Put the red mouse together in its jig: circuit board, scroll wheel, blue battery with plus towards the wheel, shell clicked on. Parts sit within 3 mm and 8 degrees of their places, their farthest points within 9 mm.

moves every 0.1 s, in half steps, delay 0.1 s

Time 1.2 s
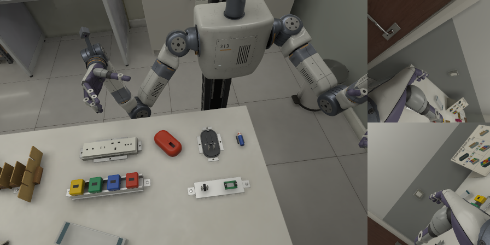C556 R448614360583494445445491417096t515488623i521606624m504606625r487607622l472604602e442701407 L598604324403498475478461589096t515512623i521394624m504394625r487393622l472396602e641673389

hold
R500496500 L500496500
R500486500e500486500 L500486500e500486500
R500474500e503472501 L500474500e500472500
R500460500e503460501 L500460500e500460500
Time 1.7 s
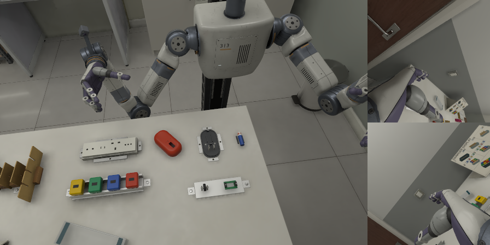C556 R448611360583494445445491417096t515488623i521606624m504606625r487607622l472604602e442698406 L598601324403498475478461589096t515512623i521394624m504394625r487393622l472396602e641670389

R501450502e497452499 L501450502e499452498
R500442500e492444497 L500442500e500444496
R500450500e495450498 L500448500e501450497
R500456500e498456501 L500456500e500456500
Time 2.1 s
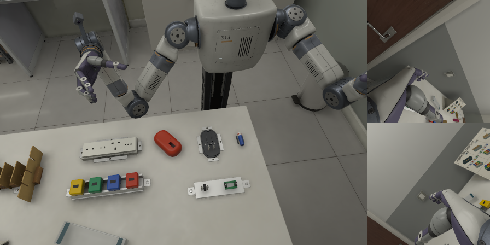C556 R448601360583494445445491417096t515488623i521606624m504606625r487607622l472604602e441688406 L598590324403498475478461589096t515512623i521394624m504394625r487393622l472396602e641660389

R500456500e500458500 L500458500e500458500
R500456500e500456500 L500458500e500458500
R500458500e500458500 L500458500e500458500
R500460500e500458500 L500458500e500458500
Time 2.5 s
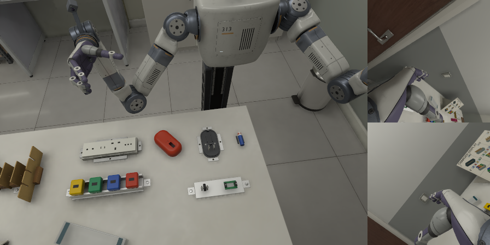C556 R448592360583494445445491417096t515488623i521606624m504606625r487607622l472604602e441679406 L598581324403498475478461589096t515512623i521394624m504394625r487393622l472396602e641651389

R500460500e501460502 L500460500e500460500
R500456500e500456500 L500458500e500458500
R500456500e500456500 L500458500e500458500
R500458500e502458499 L500458500e500458500
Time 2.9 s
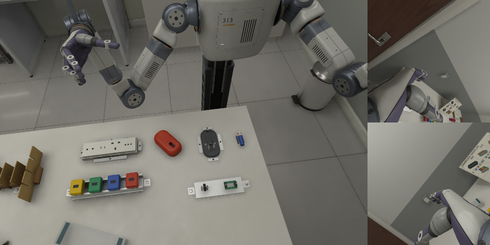C556 R448583360583494445445491417096t515488623i521606624m504606625r487607622l472604602e440670406 L598573324403498475478461589096t515512623i521394624m504394625r487393622l472396602e641642389

R500466500e507464501 L500464500e501464502
R500476500e511474504 L500476500e500474504
L500490500e500490504
hold
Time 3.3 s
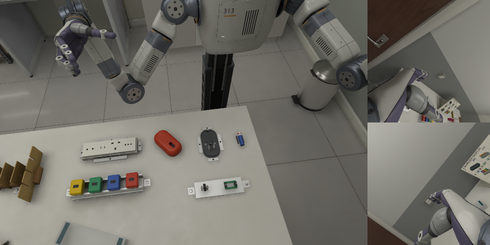C556 R448578360583494445445491417096t515488623i521606624m504606625r487607622l472604602e442664407 L598567325403498475478461589096t515512623i521394624m504394625r487393622l472396602e641637389

hold
hold
hold
hold
Rm500498500
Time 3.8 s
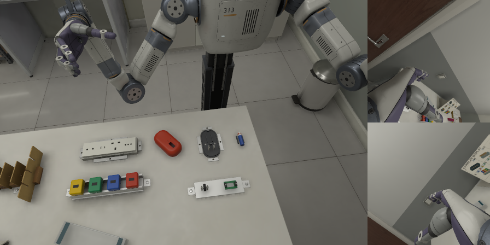C556 R448578360583494445445491417096t515488623i521606624m504606625r487607622l472604602e442665407 L598568324403498475478461589096t515512623i521394624m504394625r487393622l472396602e641637389

Ri498500500m500481499r500489501l500498501
Ri496500500m500456485r500458494l502476507
Ri495500500m502446462r502437467l506446496
Rm502460457r503451448l507440468
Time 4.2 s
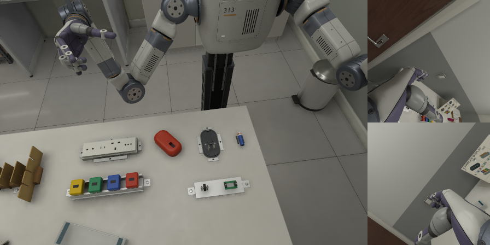C556 R448578360583494445445491417080t515488623i517606624m504560608r488561612l474575609e442665407 L598568324403498475478461589096t515512623i521394624m504394625r487393622l472396602e641637389

Ri498500500m502484470l505463455
Rl501490466
Rm500499494l500500486
Rt500501500i500499500m500500496r500501495l500501494
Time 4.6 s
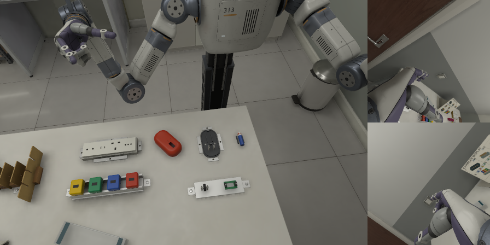C556 R448578360583494445445491417072t515488623i515605624m506544577r490540571l478538563e442664407 L598568324403498475478461589096t515512623i521394624m504394625r487393622l472396602e641637389

R501504497502496504500t500512501i500489501m500500497
R506508495503492512500t500515501i500487501
R515518486508482525500t500514501i500485501r500500499
R524530477512470539500t500513500i500486500
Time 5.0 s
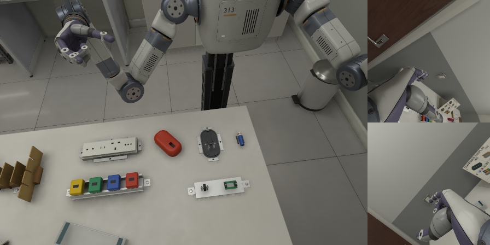C556 R449580359587503450451488414050t515502624i515591625m506544575r490541566l479539560e440663407 L598568324403498475478461589096t515512623i521394624m504394625r487393622l472396602e641637389

R534540468514458553500t500503500i500497500
R542548462515452564500t500507500i500495500m500500498r500500498l500500499
R545552460509450569500i500495500m500500499r500499500l501500500e438438519
R550554460503448570500t500504500i500495500m500500501r500500501e444434514
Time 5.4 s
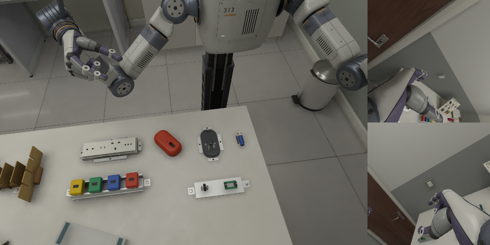C556 R457591353588544481487484402037t515511625i515582625m506544573r490540565l479539559e429653410 L598568324403498475478461589096t515512623i521394624m504394625r487393622l472396602e641637389

R552556461494448570500t500503500i500497500m500500501r500500501
R555556462485448570500t500503500i500496500e466434494
R556558464478448569500t500506499i500493499m500500497r500500497l500500498e476444492
R555558467471450563500t500501500i500498500m500500499r500500499l500500499
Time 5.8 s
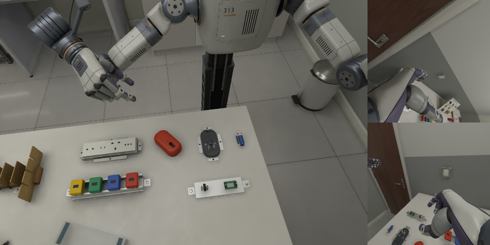C556 R467604346558581504533481408030t515515624i515576625m506544574r490540566l479539559e422640409 L598568324403498475478461589096t515512623i521394624m504394625r487393622l472396602e641637389

R554558469461450557500i500503500m500500501r500500501l500500501
R555560471453448554500l500500501
R553560472447448548500
R554564474443448543500
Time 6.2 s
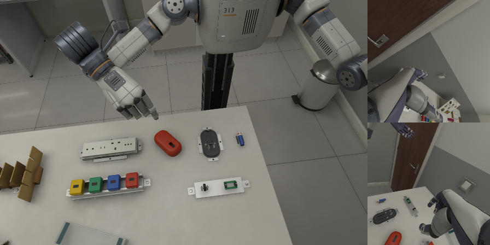C556 R477617340523597491572477434032t515515624i515579625m506544574r490540566l479539560e426640403 L598568324403498475478461589096t515512623i521394624m504394625r487393622l472396602e641637389

R550564476437448535500
R547566477433448528500
R542564477436450520500
R537558480443456514500
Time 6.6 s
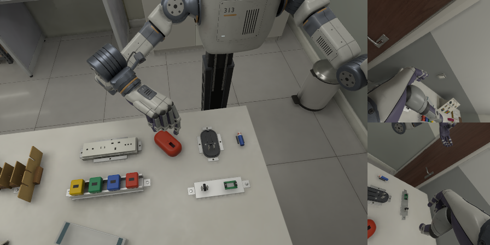C556 R487630333513588455594474476032t515515625i515579625m506544574r490540566l479539560e430652407 L598567324403498475478461589096t515512623i521394624m504394625r487393622l472396602e641637389

R528544484454466511500
R517530489468476507500
R511516495482486504500
R504506498
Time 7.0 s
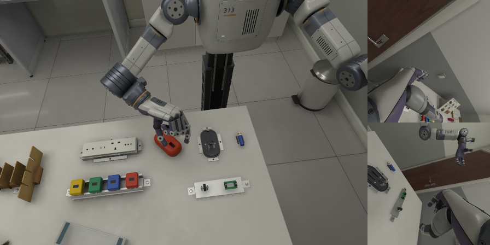C556 R491637330519576437597476501032t515515625i515579625m506544574r490540566l479539560e434660411 L598568324403498475478461589096t515512623i521394624m504394625r487393622l472396602e641637389

hold
hold
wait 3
R509508496498500501500
R521516492
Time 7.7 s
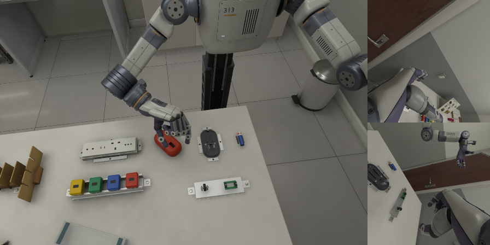C556 R492637330519575437597477501032t515515625i515579625m506544574r490540566l479539560e434660411 L598567324403498475478461589096t515512623i521394624m504394625r487393622l472396602e641637389

R540532485495498504500
R555546480495496507500
R572560474492494511500e543530484
R581568470492494511500
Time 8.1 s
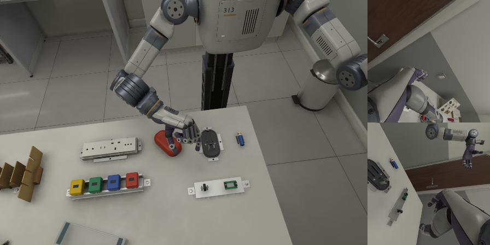C556 R502646326517574434598482504032t515515625i515579625m506544574r490540566l479539560e440664408 L598567324403498475478461589096t515512623i521394624m504394625r487393622l472396602e641637389

R586570467490494511500
R585570468490494511500
R586570467490494511500
R585570468489496510500
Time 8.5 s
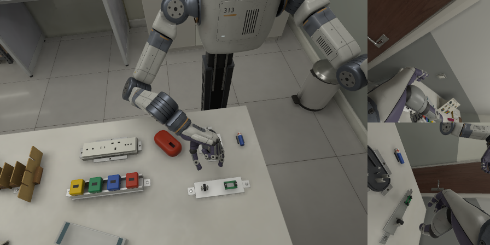C556 R520661319514570430599490510032t515515625i515579625m506544574r490540566l479539560e451670404 L598567324403498475478461589096t515512623i521394624m504394625r487393622l472396602e641637389

R576564472491496509500
R567556477493496508500
R548540484494496505500
R529524491495498503500e526512499
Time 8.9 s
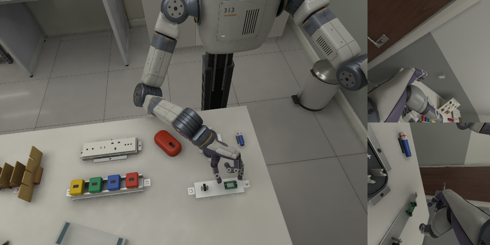C556 R533672314512567427599496513032t515515625i515579625m506544574r490540566l479539560e460673402 L598568324403498475478461589096t515512623i521394624m504394625r487393622l472396602e641637389

R512510497
R504502498
hold
hold
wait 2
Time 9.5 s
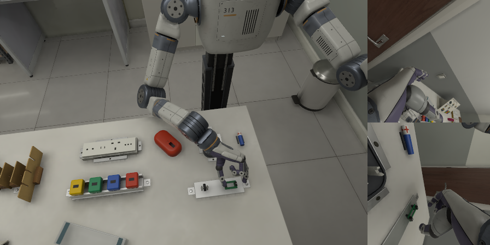C556 R535673313512566426599497513032t515515625i515579625m506544574r490540566l479539560e462674402 L598567324403498475478461589096t515512623i521394624m504394625r487393622l472396602e641637389

hold
R498504501501500502500
R496510502504502503500
R495518503504504503500
R495524504504504505500
R495526504504504505500
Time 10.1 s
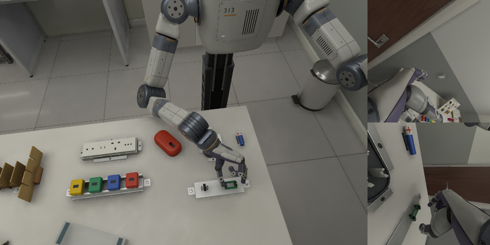C556 R534676314509568427599499511032t515515625i515579625m506544574r490540566l479539560e462675403 L598568324403498475478461589096t515512623i521394624m504394625r487393622l472396602e641637389

R497524504
R499522503
R500516500
R500510500
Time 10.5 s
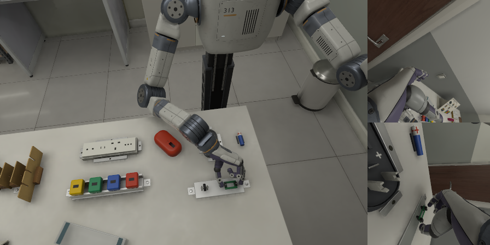C556 R533681314507569428600500510032t515515625i515579625m506544574r490540566l479539560e462675404 L598567324403498475478461589096t515512623i521394624m504394625r487393622l472396602e641637389

R500508500
hold
hold
hold
